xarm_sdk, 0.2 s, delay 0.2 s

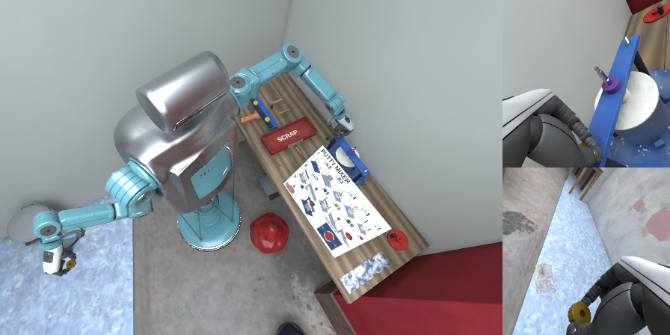R -103 -573 105, 0 1 -100, 42 -91 -1, 13, tips 15 27 124, 15 65 125, 7 45 63. L 423 605 157, -1 -1 -100, -90 -44 1, 0, tips 16 -38 123, 18 -46 121, 6 -45 63. Base. Camera 430 -267 1107, -23 41 -88, 79 61 8
right.set_servo_cartesian([-103.4, -572.9, 105.1, -179.4, 0.0, 24.9])
right.set_gripper_position(113)
right.move_thumb(15.0, 27.2, 123.8)
right.move_index(15.3, 65.0, 125.2)
right.move_middle(6.8, 45.0, 63.0)
left.set_servo_cartesian([423.0, 605.5, 157.4, 179.3, -0.4, -63.6])
left.set_gripper_position(0)
left.move_thumb(16.4, -37.6, 123.2)
left.move_index(18.3, -46.3, 120.9)
left.move_middle(6.3, -45.4, 62.7)
base.move(0.0, 0.0, 0.0)

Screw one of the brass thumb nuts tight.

right.set_servo_cartesian([-103.9, -571.3, 106.3, -179.5, 0.0, 24.9])
right.set_gripper_position(0)
right.move_thumb(16.5, 42.1, 119.9)
right.move_index(17.4, 50.5, 120.9)
right.move_middle(6.8, 44.5, 63.3)
left.set_servo_cartesian([415.7, 619.2, 156.4, 179.1, 0.5, -78.2])
left.move_thumb(15.2, -35.4, 123.9)
left.move_index(16.1, -57.8, 124.7)
left.move_middle(6.3, -44.3, 66.2)
base.move(0.1, 0.1, 0.0)
